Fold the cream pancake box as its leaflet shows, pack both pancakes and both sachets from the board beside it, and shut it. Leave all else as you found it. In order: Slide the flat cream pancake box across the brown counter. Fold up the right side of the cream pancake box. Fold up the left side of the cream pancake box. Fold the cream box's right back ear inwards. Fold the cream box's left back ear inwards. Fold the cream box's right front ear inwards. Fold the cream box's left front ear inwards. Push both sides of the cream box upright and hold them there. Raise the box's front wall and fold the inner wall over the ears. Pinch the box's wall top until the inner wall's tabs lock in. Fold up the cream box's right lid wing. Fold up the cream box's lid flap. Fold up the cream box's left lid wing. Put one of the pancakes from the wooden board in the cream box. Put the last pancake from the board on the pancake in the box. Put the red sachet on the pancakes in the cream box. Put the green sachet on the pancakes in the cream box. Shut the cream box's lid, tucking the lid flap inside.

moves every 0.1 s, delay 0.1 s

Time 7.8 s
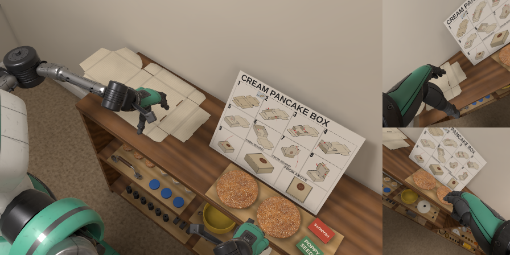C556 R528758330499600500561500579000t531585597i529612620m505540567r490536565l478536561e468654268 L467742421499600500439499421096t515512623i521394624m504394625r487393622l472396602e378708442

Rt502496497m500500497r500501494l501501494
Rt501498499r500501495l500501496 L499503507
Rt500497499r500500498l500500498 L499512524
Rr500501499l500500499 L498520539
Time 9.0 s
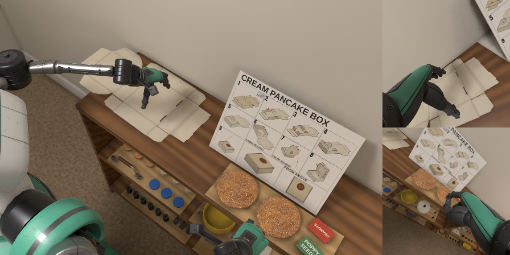C556 R528758330499600500561500579000t533578594i529610621m505540564r490538559l478537555e468654268 L465764464499600500437499422096t515512623i521394624m504394625r487393622l472396602e364716447

L498522544500501499500e500507498
L498523543e503507498
L498523543
L498524538
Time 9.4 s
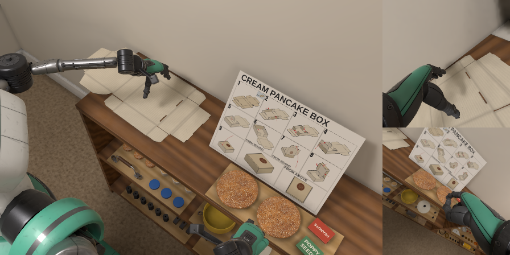C556 R528758330499600500561500579000t533578594i529610621m505540564r490538559l478537555e468654268 L464775483499600499436499423096t515512623i521394624m504394625r487393622l472396602e366719446

L499525527501500499500
L500523514
L500513505
hold
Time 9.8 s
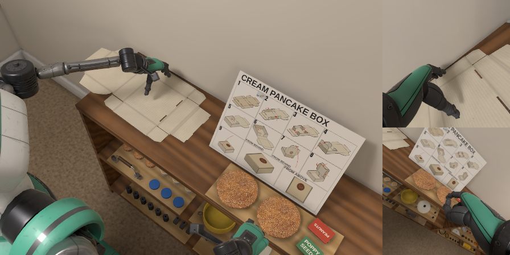C556 R528758330499600500561500579000t533578594i529610621m505540564r490538559l478537555e468654268 L464783491500600500436500423096t515512623i521394624m504394625r487393622l472396602e369722444

hold
hold
R500500501
R499502505502499500500
R498504511504498499500
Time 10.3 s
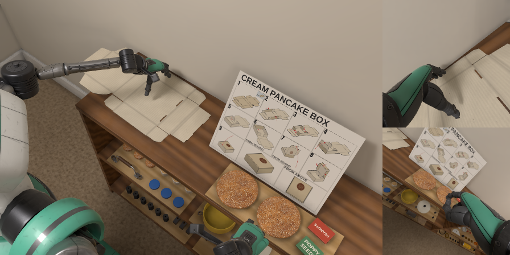C556 R528758330499600501561500579000t533578594i529610621m505540564r490538559l478537555e468654268 L464783491500600500436500423096t515512623i521394624m504394625r487393622l472396602e369723444

R498505517505497498500
R496507523507496497500
R495509529509496496500
R494509534510496496500
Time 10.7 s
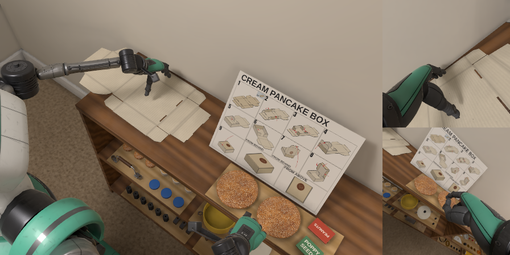C556 R527761339502600510557491582000t533578594i529610621m505540564r490538559l478537555e473660266 L464783491500600500436500423096t515512623i521394624m504394625r487393622l472396602e369723444

R492509537511496495500
R490509540512496494500e520533494
R488509543512497494500e521540493 L500500500
R487508544511499494500e521544497
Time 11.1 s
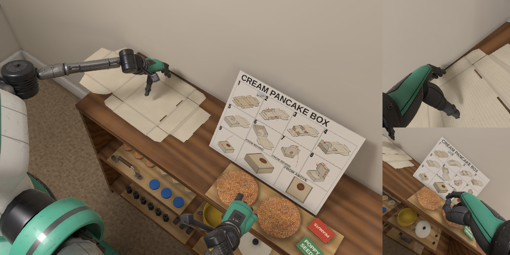C556 R525764354508597524552476582000t533578594i529610621m505540564r490538559l478537555e480669265 L464783491500600500436500423096t515512623i521394624m504394625r487393622l472396602e369722444

R484508544510501495500e520546500
R481507544509502495500e519550503
R479507542507502495500e518550509
R475507540504503497500e516552512
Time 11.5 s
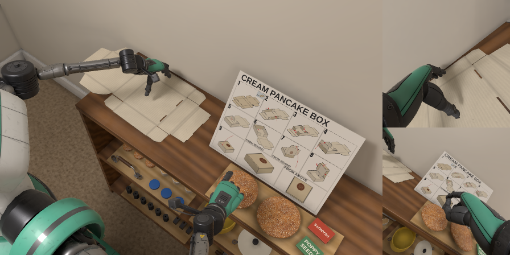C556 R517767376517591538549459576000t533578594i529610621m505540564r490538559l478537555e490694266 L464783491500600500436500423096t515512623i521394624m504394625r487393622l472396602e369722444

R470509537501503499500
R466508535498502499500
R461508531495500500500
R456506528493497502500
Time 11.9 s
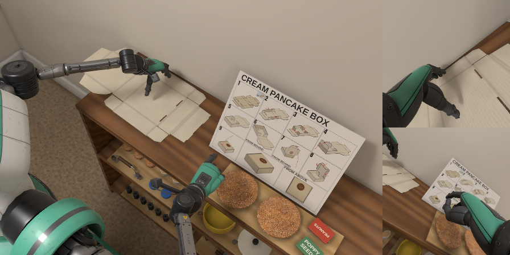C556 R505771392519591537551458575000t533578594i529610621m505540564r490538559l478537555e495718275 L464783491500600500436500423096t515512623i521394624m504394625r487393622l472396602e369723444

R452505524491495503500e497548530
R448503521489492503500e493546532
R445500516488490504500e491543533
R445497513488487504500e489539534
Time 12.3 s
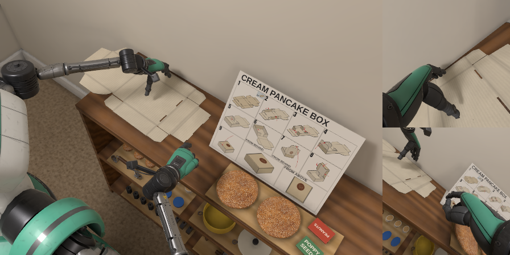C556 R483773401512596525545472585000t533578594i529610621m505540564r490538559l478537555e493737288 L464783491500600500436500423096t515512623i521394624m504394625r487393622l472396602e369722443

R446494509489485503500e487535534
R447491506490483503500e485529533
R450490502491482502500e484526531
R455487500492482502500e484521529
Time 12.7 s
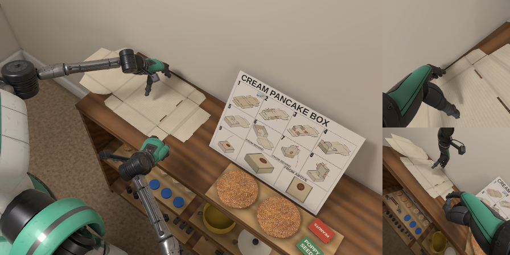C556 R460771404503599511525488596000t533578594i529610621m505540564r490538559l478537555e487751303 L464783491500600500436500423096t515512623i521394624m504394625r487393622l472396602e369722444

R460487498493483501500e484518527
R466487497495484501500e485514524
R471489496496485501500e487512520
R477490496497488501500e489509516
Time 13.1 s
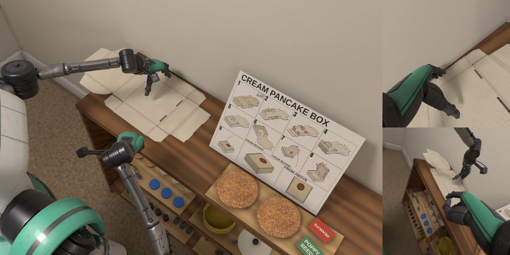C556 R445766404501600503503496600000t533578594i529610621m505540564r490538559l478537555e482756311 L464783491500600500436500423096t515512623i521394624m504394625r487393622l472396602e369722443

R483491497498491500500e491506513
R488494498499493500500e494503509
R494497498e497502504
R498499499
